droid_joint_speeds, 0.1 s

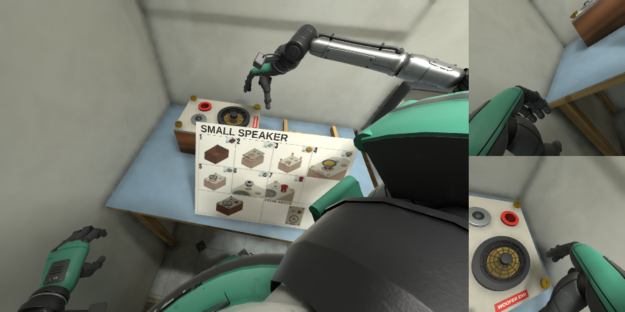R joints 89 91 -88 109 72 -53 27, 483 -438 225, 0 0 -100, 100 -5 0, 96, tips 15 -12 123, 24 106 124, 6 106 125, -10 40 66, -21 39 60. L joints -31 35 -8 128 14 -23 10, 370 168 39, 39 -15 -91, -84 35 -41, 46, tips 15 -17 124, 21 -77 125, 4 -77 125, -13 -77 121, -27 -79 109. Torso joints 299. Base. Head -35 48. Camera 96 -56 570, 49 -38 -78, -57 -82 4

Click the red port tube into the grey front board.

[-0.05, 0.49, 0.04, 0.16, 0.20, 0.07, -0.26, 0.00, 0.000, 0.000, 0.000, 0.000, 0.000, 0.000, 0.000, 0.000, 0.000, 0.000, 0.000, 0.000, 0.000, 0.000, 0.000, 0.00, 0.00, 0.00, 0.00, 0.00, 0.00, 0.00, 0.52, 0.000, 0.000, 0.000, 0.000, 0.000, 0.000, 0.000, 0.000, 0.000, 0.000, 0.000, 0.000, 0.000, 0.000, 0.000, 0.000, 0.000, 0.000, 0.00, 0.00, 0.00]
